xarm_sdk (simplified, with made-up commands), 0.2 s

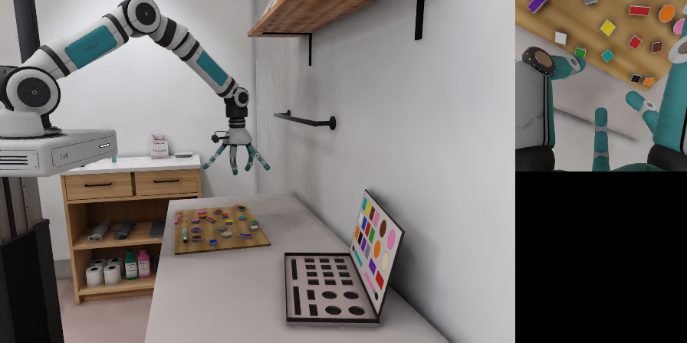R 485 465 212, 0 0 -100, 8 100 0, 66, tips 0 -41 146, 112 -36 130, 24 33 146, -24 33 146, -113 -36 129. Base. Camera 717 -851 474, -12 97 -20, 99 12 -2
arm.set_servo_cartesian([485.0, 465.0, 211.8, -180.0, -0.1, 175.2])
arm.set_gripper_position(356)
arm.move_thumb(0.0, -41.4, 146.4)
arm.move_index(111.7, -36.1, 130.3)
arm.move_middle(24.1, 33.1, 146.5)
arm.move_ring(-24.0, 33.2, 146.5)
arm.move_little(-112.7, -36.5, 129.1)
base.move(0.0, 0.0, 0.0)

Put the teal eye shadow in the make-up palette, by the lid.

arm.set_servo_cartesian([485.4, 465.6, 190.5, -180.0, -0.1, 175.2])
arm.set_gripper_position(355)
arm.move_thumb(0.0, -41.7, 146.7)
arm.move_index(113.8, -36.9, 128.1)
arm.move_middle(23.8, 33.2, 146.7)
arm.move_ring(-23.8, 33.2, 146.7)
arm.move_little(-112.8, -36.7, 129.2)
